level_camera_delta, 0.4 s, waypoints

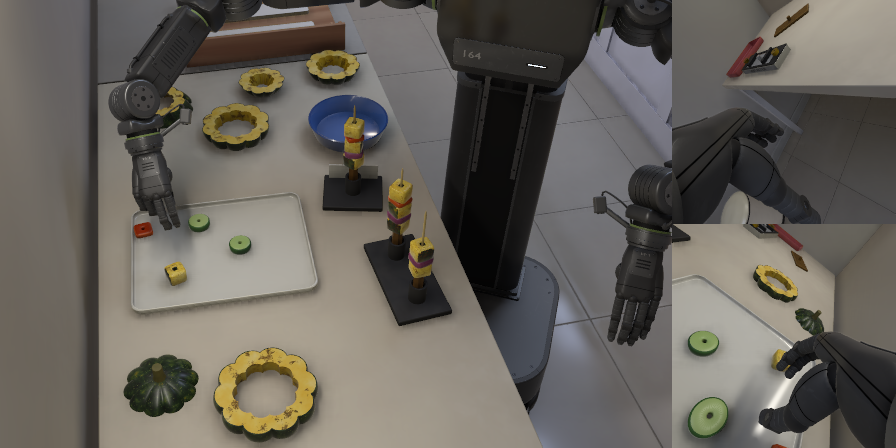R -287 970 1030, 13 99 2, 17 0 -98, 44, tips 13 11 105, 20 67 105, 6 67 105, -8 34 55, -18 33 50. L 437 964 799, 0 100 0, 31 0 95, 81, tips 13 10 103, 18 -89 104, 3 -90 105, -11 -90 102, -24 -88 86. Base. Camera 1850, 0 70 72, 100 0 0

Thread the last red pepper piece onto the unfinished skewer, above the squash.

R433523528500503504501t500499500i500500500m500500500r500500500l500500500 L500500500 B500500500
